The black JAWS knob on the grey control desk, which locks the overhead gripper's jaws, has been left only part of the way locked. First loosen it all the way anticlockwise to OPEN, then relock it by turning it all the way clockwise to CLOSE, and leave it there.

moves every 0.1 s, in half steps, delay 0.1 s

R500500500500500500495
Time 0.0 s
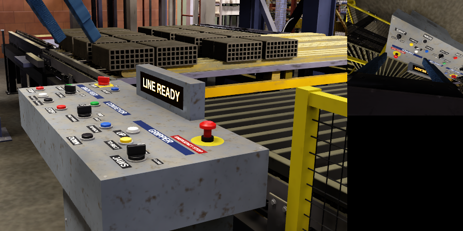C515 R445523491543585530433508574128e369454408

R503506499505510503500
R508514498510526510490
R517524497519548518500
R524532497528568524489
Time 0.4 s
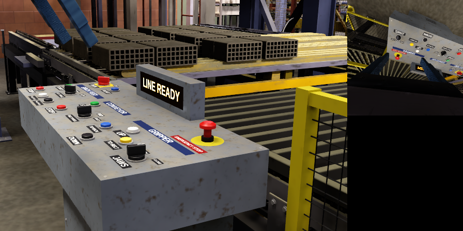C515 R447525491543586529443500582113e370454409

R527540496530580527500
R527544496533586530489
R528546498534590528500
R527544496534592525490
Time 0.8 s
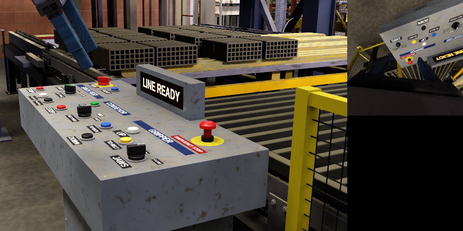C515 R452534490540589524503473596091e374453415

R527544496535592524500
R526544498533592523489
R526546498533592523500
R527546499533594523489
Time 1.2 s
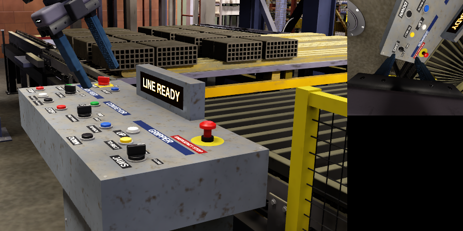C515 R458544489538591518567459562070e381454422

R526546498533594520500
R524546500531592519489
R522546500531592519500
R522548500532594517497
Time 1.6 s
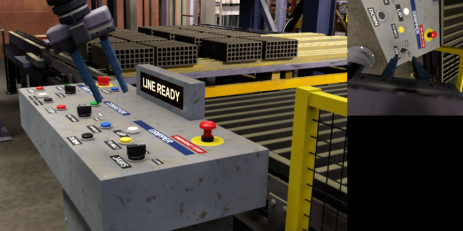C515 R463554489535593514594465495048e388456428

R522548500530594516500
R521548502530594516500
R518544502529588515500
R516540501527578511500
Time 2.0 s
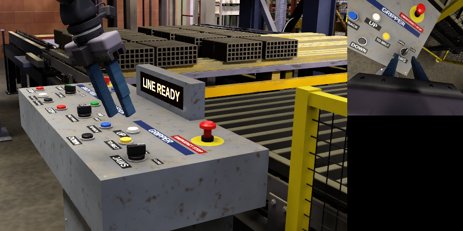C515 R468565489532594511569484429045e395459435

R512532501519562508500
R508524503513546506500
R505514503509528504500
R502508501506516502500
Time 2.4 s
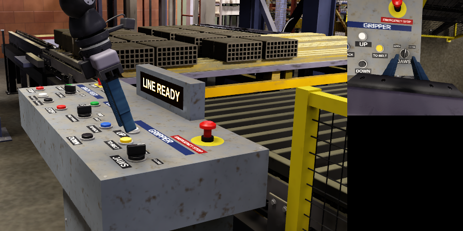C515 R470571490531595509534498406045e400462438

R501504498
hold
R500500500500500500500
hold
R500500500500500500491
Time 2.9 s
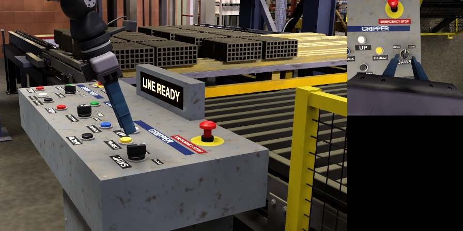C515 R471572490531595509529500404045e401463439

R503512502
R511532505500500500491
R515546506
R518548505
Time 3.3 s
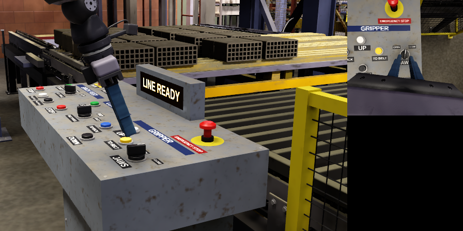C515 R471575490531595509529500404028e403464440

R514540505
R509526504
R505514503
hold
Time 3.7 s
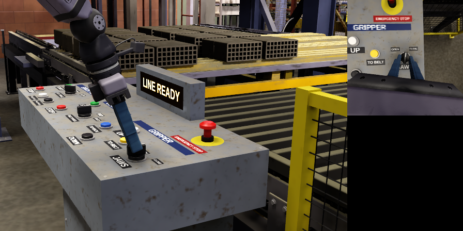C515 R474583491531595509529500404028e407468444

hold
R500500500500500500472
hold
hold
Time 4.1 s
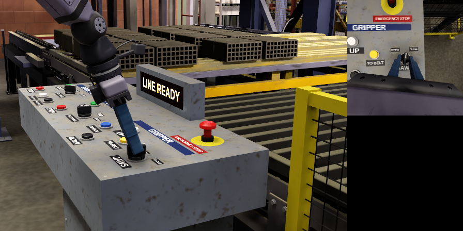C515 R475584491531595509529500404016e408468444

R500500500
hold
hold
R500500500500488500500
R500500500500478500500
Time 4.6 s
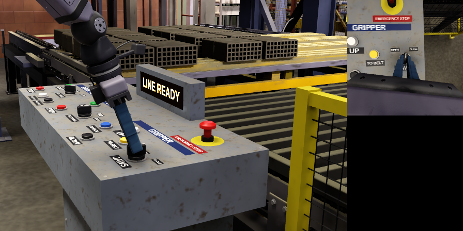C515 R475584491531595510530500405012e408468444

R500500500500470500500
R500500500500464500500
R500500500500462500500
R499500502500462500500
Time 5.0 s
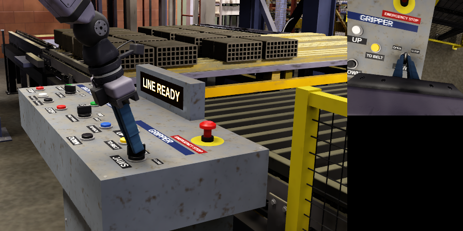C515 R475584491527595517552500415012e408468442

R499500502498462499500
R497500501498460499500
R497500501498460499500
R497500501498460499500
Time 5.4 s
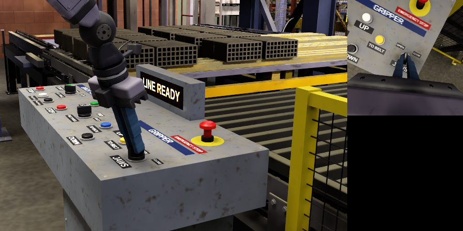C515 R475584491522595524574500433012e410468440

R497500501498460499500
R497500501498462499500
R497500501498468499500
R497500501498474499500
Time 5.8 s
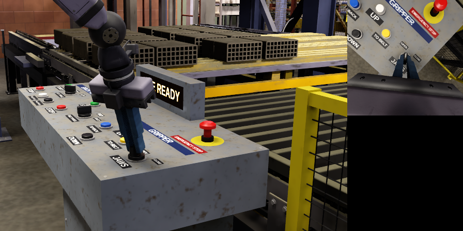C515 R475584491514594530590500456012e413469438

R497500501498480499500
R497500501498486499500
R497500501498490499500
hold
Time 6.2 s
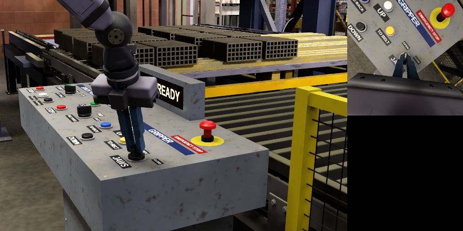C515 R475584491510594531595500468012e414470438

R497500501498496499500
hold
hold
hold
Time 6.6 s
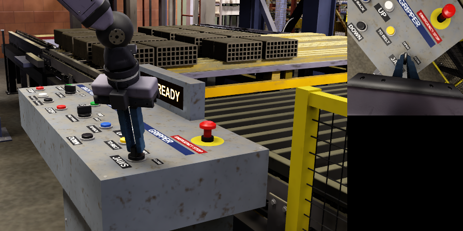C515 R475584491510594531595500469012e415470438

R497500501498508499500
R498500499498522499500
R498500499498534499500
R498500499500538500500
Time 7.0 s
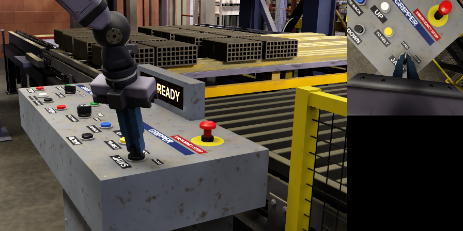C515 R475584491513595530591500459012e414469438

R498500499500540500500
R498500499500540500500
R498500499500540500500
R498500499500540500500
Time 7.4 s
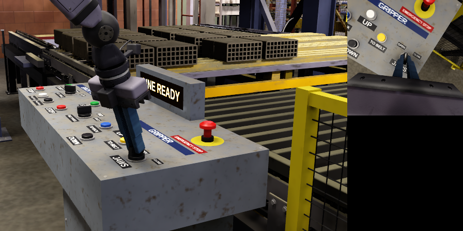C515 R475584491521595525576500434012e411468439

R498500499500540500500
R498500499500540500500
R498500499500540500500
R498500499500540500500
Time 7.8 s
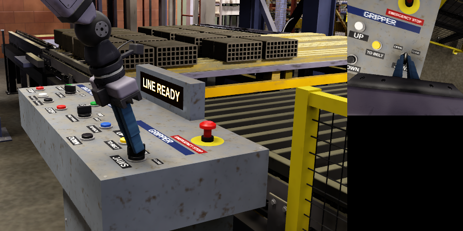C515 R475584491527595517553500415012e409468441

R498500499500540500500
R498500499500542500500
R498500499500542500500
R498500499500540500500
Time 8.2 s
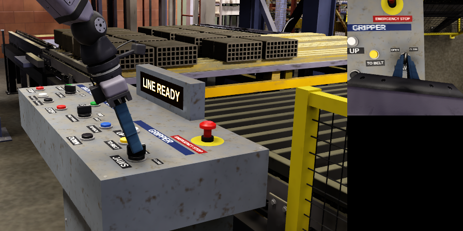C515 R475584491531595508525500403012e408468444

R498500499500540500500
R498500499500540500500
R499500497500540500500
R499500497500540500500
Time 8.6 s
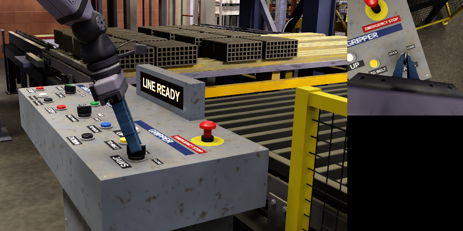C515 R475584491532595499496500400012e408470448

R499500497500534500500
R498500499500526500500
R498500499500520500500
R500500500500514500500
